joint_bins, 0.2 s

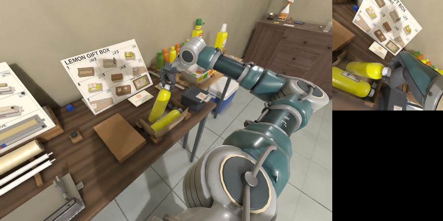R joints 103 110 -92 112 79 -65 14, 383 -519 176, -1 -2 -100, 98 -21 0, 12, tips 15 28 124, 15 65 125, 7 45 63, -10 43 56, -22 42 51. Torso joints 636. Base. Head -56 45. Camera 95 -73 560, 39 -58 -71, -83 -55 0

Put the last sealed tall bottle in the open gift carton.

127 132 120 114 132 140 110 0 128 128 128 128 128 128 128 128 128 128 128 128 128 128 128 126 128 128 128 128 128
